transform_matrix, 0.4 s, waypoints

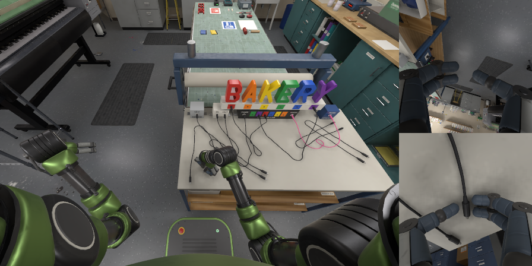R 407 -33 -1, -4 4 -100, -56 -83 -1, 19, tips 0 -18 128, 12 18 130, -12 18 131. L 424 489 188, 48 -12 -87, -10 98 -19, 21, tips 0 20 130, 12 -18 131, -12 -18 131. Base. Head 0 55. Camera 103 2 774, 57 0 -82, 0 -100 0
right matrix: 0.824 -0.565 -0.042 0.407 -0.563 -0.825 0.044 -0.033 -0.060 -0.013 -0.998 -0.001; gripper: 0.019; thumb: 0.000 -0.018 0.128; index: 0.012 0.018 0.130; middle: -0.012 0.018 0.131
left matrix: -0.869 -0.102 0.485 0.424 -0.180 0.977 -0.117 0.489 -0.462 -0.189 -0.867 0.188; gripper: 0.021; thumb: 0.000 0.020 0.130; index: 0.012 -0.018 0.131; middle: -0.012 -0.018 0.131
base: 0.000 0.000 0.000
head: -0.001 0.960

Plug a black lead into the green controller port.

right matrix: 0.823 -0.565 -0.052 0.405 -0.564 -0.825 0.039 -0.035 -0.065 -0.003 -0.998 -0.007; gripper: 0.012; thumb: 0.000 -0.016 0.130; index: 0.012 0.014 0.131; middle: -0.012 0.013 0.131
left matrix: -0.869 -0.102 0.485 0.424 -0.180 0.977 -0.117 0.488 -0.461 -0.189 -0.867 0.188; middle: -0.012 -0.019 0.131
